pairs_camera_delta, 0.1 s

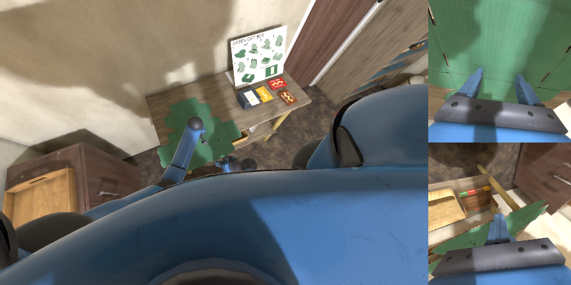R 20 122 824, -62 7 78, -71 37 -59, 0. L -110 -48 897, -9 17 98, -92 37 -15, 70. Base. Head -16 67. Camera 1635, 0 -39 -92

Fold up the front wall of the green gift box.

R: position x=-1 y=+5 z=+25 rotation rx=+0.5 ry=+0.0 rz=+0.0 | L: position x=+1 y=+6 z=+12 | base forward=+0 left=+0 turn_left=+0.0
